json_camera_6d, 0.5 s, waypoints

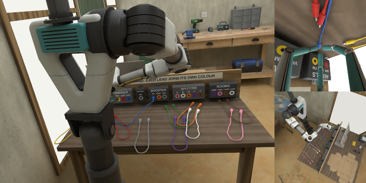R -211 88 1277, -27 61 75, -96 -7 -29, 15, tips 0 -14 199, 12 7 199, -12 7 199. Base. Camera 616, -11 -91 -40
{"arm": {"position": [-0.211, 0.088, 1.277], "rotation": [0.120, 0.792, -0.598, -0.956, -0.071, -0.286], "gripper": 0.015, "thumb": [0.000, -0.014, 0.199], "index": [0.012, 0.007, 0.199], "middle": [-0.012, 0.007, 0.199]}, "base": [0.000, 0.000, 0.000]}

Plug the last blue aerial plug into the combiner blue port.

{"arm": {"position": [-0.206, 0.126, 1.294], "rotation": [0.120, 0.793, -0.597, -0.956, -0.070, -0.285], "gripper": 0.007, "thumb": [0.000, -0.010, 0.199], "index": [0.008, 0.005, 0.199], "middle": [-0.009, 0.005, 0.199]}, "base": [0.000, 0.000, 0.000]}
